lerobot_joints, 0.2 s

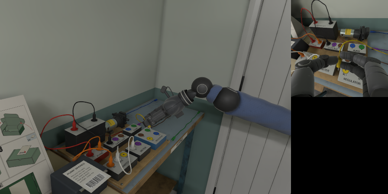R joints 3 -1 -9 107 16 -62 96, 827 -169 938, 74 -1 -68, -17 -97 -18, 3, tips 0 -15 158, 15 9 160, -15 13 160. Torso joints 932. Base. Camera 742 553 1304, 13 -94 -33, -98 -16 8
{"j1.pos": 3.0, "j2.pos": -0.7, "j3.pos": -9.4, "j4.pos": 107.0, "j5.pos": 16.2, "j6.pos": -61.9, "j7.pos": 96.0, "grip.pos": 2, "thumb_x.pos": 0.0, "thumb_y.pos": -14.8, "thumb_z.pos": 158.1, "index_x.pos": 15.2, "index_y.pos": 9.2, "index_z.pos": 160.0, "middle_x.pos": -15.2, "middle_y.pos": 12.8, "middle_z.pos": 159.8, "t1.pos": 932.1, "forward.pos": 0.0, "left.pos": 0.0, "turn_left.pos": 0.0}

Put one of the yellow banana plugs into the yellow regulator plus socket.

{"j1.pos": -0.9, "j2.pos": 1.9, "j3.pos": -8.0, "j4.pos": 105.4, "j5.pos": 5.5, "j6.pos": -48.6, "j7.pos": 95.5, "grip.pos": 0, "thumb_x.pos": 0.0, "thumb_y.pos": -8.4, "thumb_z.pos": 154.7, "index_x.pos": 15.2, "index_y.pos": 3.3, "index_z.pos": 157.3, "middle_x.pos": -15.2, "middle_y.pos": 7.1, "middle_z.pos": 157.1, "t1.pos": 932.2, "forward.pos": 0.0, "left.pos": 0.1, "turn_left.pos": 0.0}
